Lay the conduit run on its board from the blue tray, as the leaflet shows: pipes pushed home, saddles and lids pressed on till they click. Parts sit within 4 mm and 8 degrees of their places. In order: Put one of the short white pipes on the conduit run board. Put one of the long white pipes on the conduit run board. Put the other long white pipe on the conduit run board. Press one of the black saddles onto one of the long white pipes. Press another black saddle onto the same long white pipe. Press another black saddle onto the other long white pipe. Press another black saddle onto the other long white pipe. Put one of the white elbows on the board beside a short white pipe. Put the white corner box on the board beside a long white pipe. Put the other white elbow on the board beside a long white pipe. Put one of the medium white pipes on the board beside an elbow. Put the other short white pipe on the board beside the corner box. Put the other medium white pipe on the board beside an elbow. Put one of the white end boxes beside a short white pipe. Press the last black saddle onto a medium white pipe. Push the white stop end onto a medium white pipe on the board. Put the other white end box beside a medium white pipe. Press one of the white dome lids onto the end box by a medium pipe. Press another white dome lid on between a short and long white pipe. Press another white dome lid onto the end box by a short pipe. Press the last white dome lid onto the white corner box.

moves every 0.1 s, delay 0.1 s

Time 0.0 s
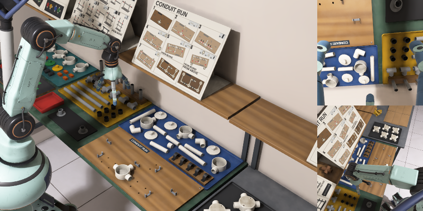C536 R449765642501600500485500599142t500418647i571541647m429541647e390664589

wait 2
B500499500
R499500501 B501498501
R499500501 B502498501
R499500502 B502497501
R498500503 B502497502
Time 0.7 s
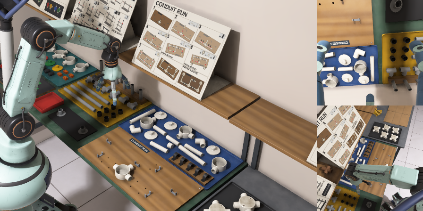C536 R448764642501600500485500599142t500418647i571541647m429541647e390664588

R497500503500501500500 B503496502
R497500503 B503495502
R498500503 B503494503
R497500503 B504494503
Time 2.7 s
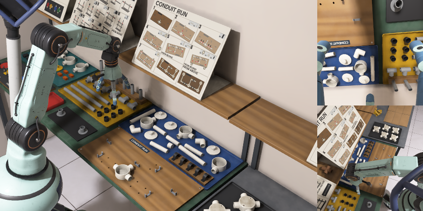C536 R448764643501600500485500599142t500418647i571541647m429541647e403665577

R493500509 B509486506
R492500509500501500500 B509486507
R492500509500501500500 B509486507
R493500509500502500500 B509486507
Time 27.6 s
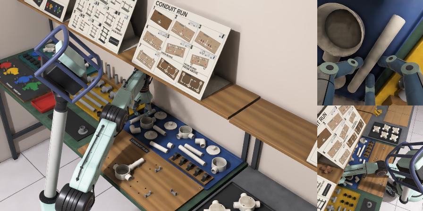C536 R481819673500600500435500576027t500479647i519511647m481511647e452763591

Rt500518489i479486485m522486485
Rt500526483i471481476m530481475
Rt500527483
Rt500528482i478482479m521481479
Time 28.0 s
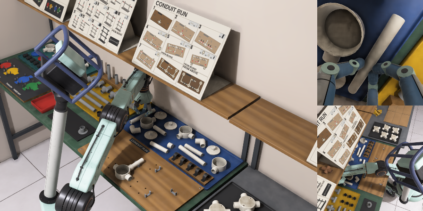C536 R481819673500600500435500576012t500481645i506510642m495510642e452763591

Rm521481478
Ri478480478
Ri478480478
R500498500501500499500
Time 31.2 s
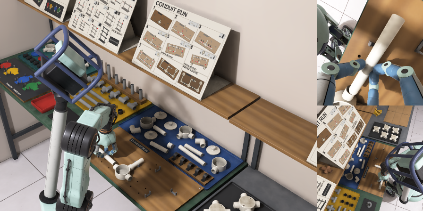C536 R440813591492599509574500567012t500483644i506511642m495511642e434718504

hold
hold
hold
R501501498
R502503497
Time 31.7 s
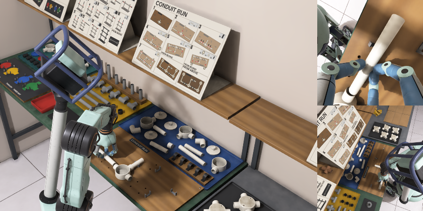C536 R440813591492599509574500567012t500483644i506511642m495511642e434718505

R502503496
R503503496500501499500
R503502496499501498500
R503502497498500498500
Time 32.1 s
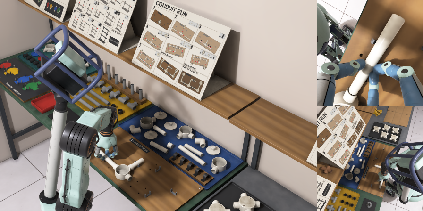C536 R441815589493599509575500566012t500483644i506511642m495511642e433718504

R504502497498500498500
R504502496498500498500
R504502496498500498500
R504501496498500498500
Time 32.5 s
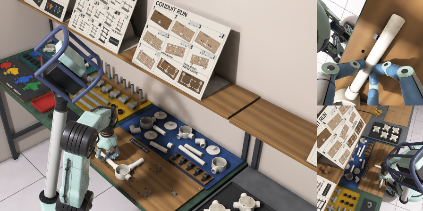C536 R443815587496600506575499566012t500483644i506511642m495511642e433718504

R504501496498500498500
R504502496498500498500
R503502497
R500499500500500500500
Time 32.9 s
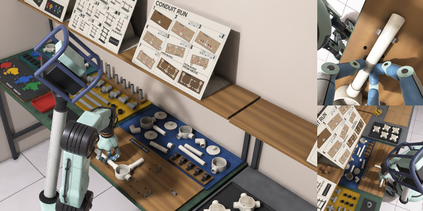C536 R444816586498600503575499566012t500482644i506511642m496511641e434718505

hold
hold
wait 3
R501500500
R502501499499499500500
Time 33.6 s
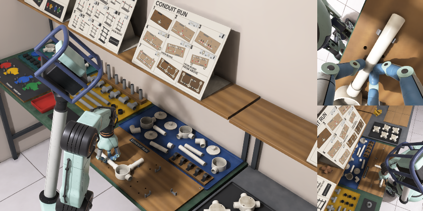C536 R444816586498600503575499566012t500482644i506511642m496511641e434718505

R503502497
hold
R500500500500500500500
hold
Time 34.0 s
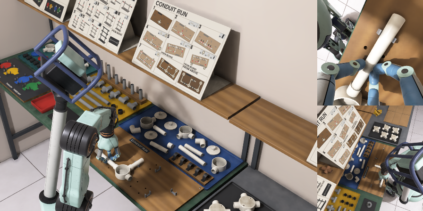C536 R444816586498600503575500566012t500482644i506511642m496511641e433718505

hold
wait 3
R501500499
R503500498
R504500497
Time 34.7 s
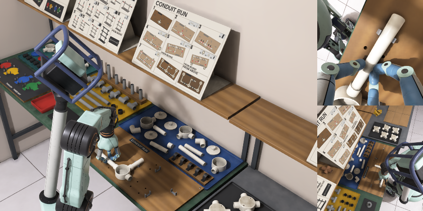C536 R444816586498600503575500566012t500482644i506511642m496511641e434718505

R503500497500500499500
R501500500500500500500
hold
hold
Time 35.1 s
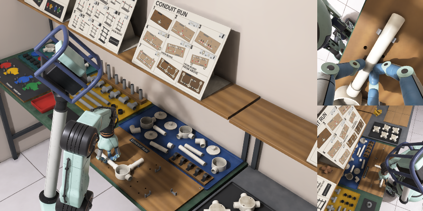C536 R444816586498600503575500566011t500482644i506510642m496511641e434718505

hold
R501500499
hold
R500500500
hold
R501500500
hold
R500500500
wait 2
Ri479480478
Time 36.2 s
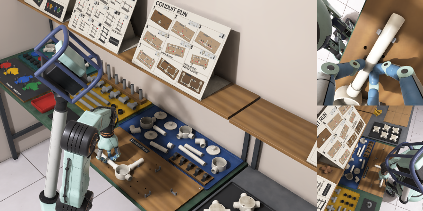C536 R444816586498600503575500566011t500482644i506510642m496511641e434718505

Rm520481479
Rt500521488i485484484m514484484
Rt500506497i502493497m497493497
Rt500493501i518502504m481502504
Rt500490502i522504506m478504506
Rt500490502i521506506m478506506
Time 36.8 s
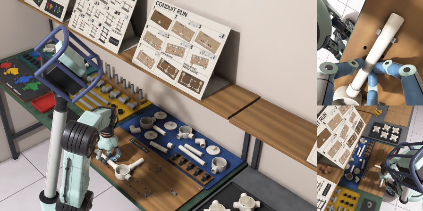C536 R444816586498600503575500566021t500478645i514510643m488511642e434718505

Rt500494502i513504503m484504504
Rt500499500i503501500m495501501
Rt500501500i498499500m502499500
Ri496499500
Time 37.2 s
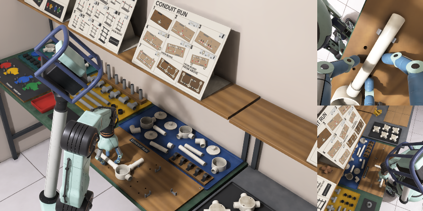C536 R444816586498600503575500566047t500471647i529515647m470515647e434718505

Ri497499500m504499500
R500499500
R500493500i499500500
R501485500
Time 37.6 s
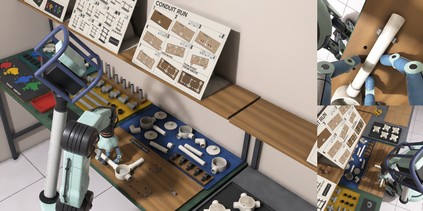C536 R444816586498600503575500566042t500472647i526514647m474514647e434718505

R506482501500503499500i498500500m501500500
R512484504501507499500
R521490508501512499500
R530496511501518498500
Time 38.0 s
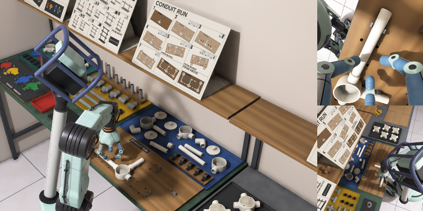C536 R448809587499600504580498561040t500472647i524514647m475514647e433718503

R539500515503523497500
R545500517504526497500
R548500518504528497500
R549500518504528497500
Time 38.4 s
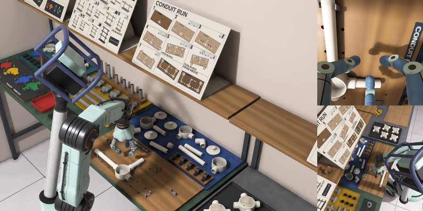C536 R466808594503600508596494529040t500472647i524514647m475514647e432717511

R549500518505528498500
R549500518505528498500
R549500519506528498500
R549501519506528498500
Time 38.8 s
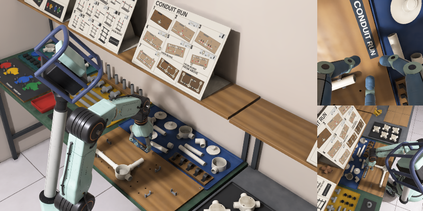C536 R487808602509599512599492487040t500472647i524514647m475514647e437718522

R549501518507528498500
R549500518507528498500
R547500517507527499500
R544502517507525500500
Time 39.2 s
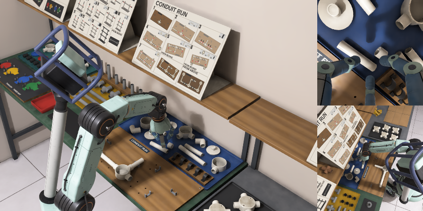C536 R508808610516597516585495447040t500472647i524514647m475514647e445721533

R534503513506519499500
R524503509505513499500
R512502505503508499500
R504501502
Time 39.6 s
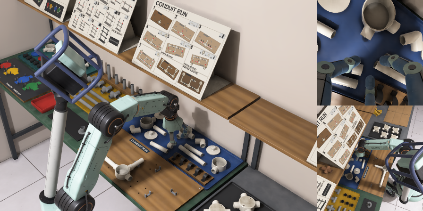C536 R522809615520596519569500427040t500472647i524514647m475514647e452726540

hold
hold
Rt500505500i496498500m505497500
Rt500516499i490494500m510494500
Rt500525491i490494500m510494500
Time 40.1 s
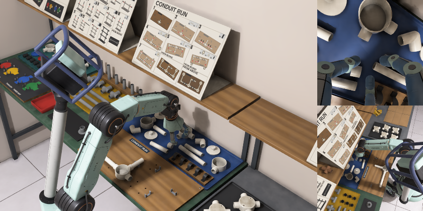C536 R522809615521596519567500426038t500473647i523514647m476514647e452726541

Rt500530481i491495499m509495499
Rt500528478
Rt500522481
Rt500517485i499499500
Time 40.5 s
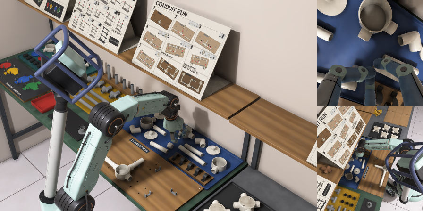C536 R522809615521596519567500426008t500506630i513508647m487508647e452726540

Rt500514487
Rt500508488
hold
Rt500500495
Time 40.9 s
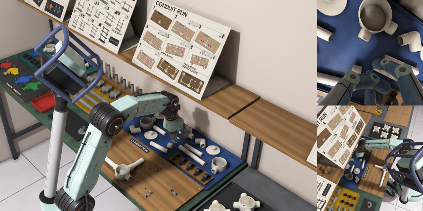C536 R522809615521596519567500426020t500526612i512507647m488507646e452726540

Rt500499496
R500501500499500501500t500500496
R501506499497500504500t500500497
R502513499494500507500
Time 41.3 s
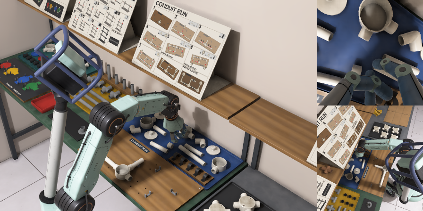C536 R522810615519596518568500426020t500526605i512507647m488507646e453726541

R502518499495500506500
R501518500
R500510500t500500501
R499503500
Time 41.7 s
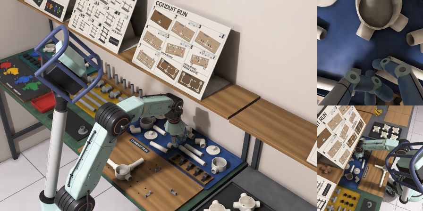C536 R522817614513598513567501426020t500526604i512507647m488507646e457729545

Rt500500502
R500500500t500500502
Rt500500502
R502500498t500500502
R503500496
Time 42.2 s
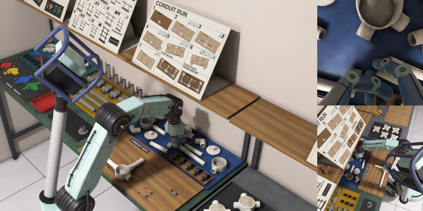C536 R522817614513598513567501426020t500526606i512507647m488507646e457729545

R504500496
R504500496
R504500496
R504500495
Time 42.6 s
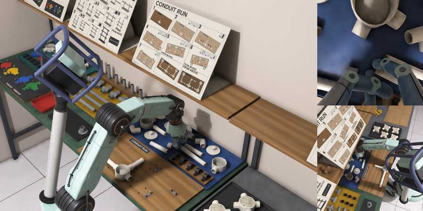C536 R524817613513598513568501426020t500526608i512507647m488507646e457729545

R504500496
R503500496
R503500496
R504500496
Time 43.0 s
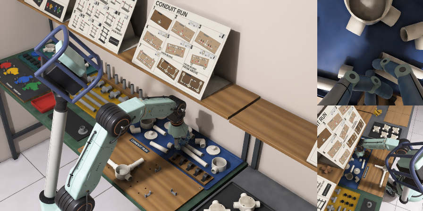C536 R526817611513598513568501426020t500526608i512507647m488507646e458729544

R504500496
R504500496
R504500495
R504500496
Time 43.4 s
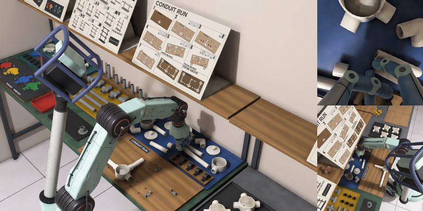C536 R527817609513598513568501426020t500526608i512507647m488507646e458729544

R504500496
R503500496
hold
hold
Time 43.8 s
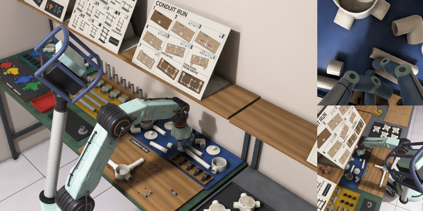C536 R529817607513598513567501426020t500526608i512507647m488507646e458729543

R501491499501501499500t500495509
R502483498502503498500t500462535i510506500m490506500
R504485494504510499500t500452535i512507500m488507500
R508492490505518500500t500458524
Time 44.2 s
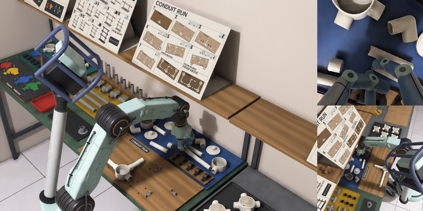C536 R529814607514598514567501425018t500523613i512507647m488507646e457728542

R512497485506526502500t500476508
R514498482508531503500
R515498481508533504500i501501500
R516498481507535506500
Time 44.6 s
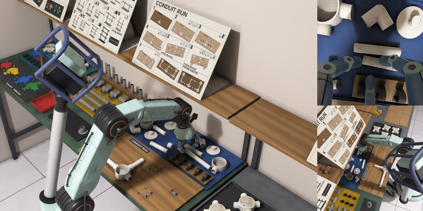C536 R534811601518597518535510407038t500474646i524513647m476514646e456727538

R516498481506534506500t500499500
R516499481506534506500
R515499481506534506500
R515501481506534506500
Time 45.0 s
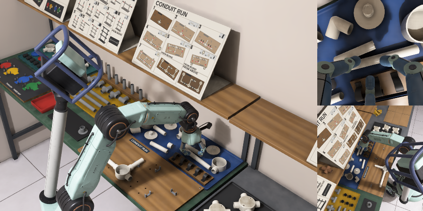C536 R541810592519597518483521404039t500473646i524514647m476514646e457727537

R515502482504532507500
R514503484503530508500
R511503488501523506500
R508502491500515504500
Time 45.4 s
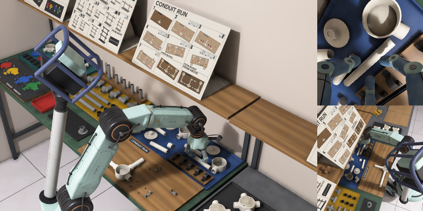C536 R548811584516597517437523426039t500472646i524514647m476514646e461729536

R504501496500508502500
R501501499
hold
hold
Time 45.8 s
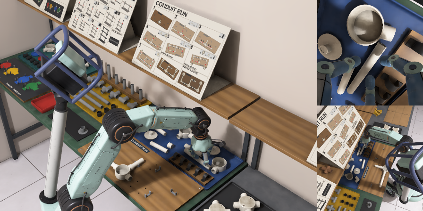C536 R550812582515598515426521436039t500472646i524514647m476514646e463730537

R496500504499493498500
R493499509497485497500
R488499514494477495500
R485499518492471493500
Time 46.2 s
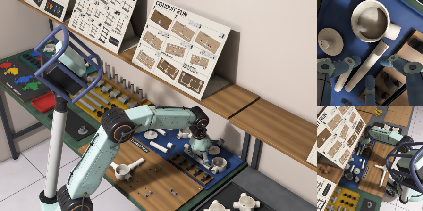C536 R548811584516598514434521428039t500472646i524514647m476514646e462730537

R484499520492467492500
R483499521491465493500
R483499522490465493500
R483499522490466493500
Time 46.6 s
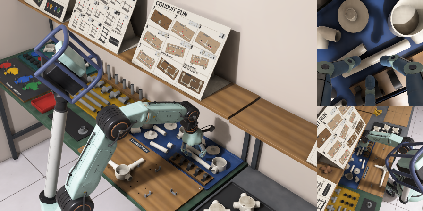C536 R541811592521597510478515404039t500472646i524514647m476514646e458728538

R482499522490465494500
R483499520489466495500
R484498520489467495500
R485499519490470495500
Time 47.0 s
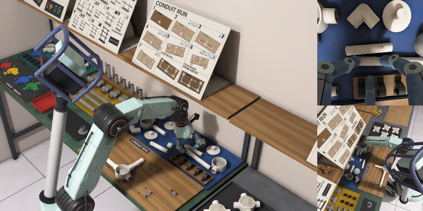C536 R534810601526596507530498405039t500472646i524514647m476514646e455727540

R488499515492476496500
R492500510494485498500
R496500504497493500500
hold
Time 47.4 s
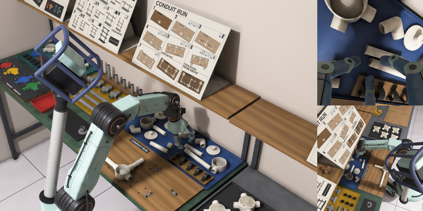C536 R529810608530595504561484422039t500472646i524514647m476514646e454727542

hold
R500500500500500500500
Rt500509500i491495500m509495500
Rt500518498i490494501m509495501
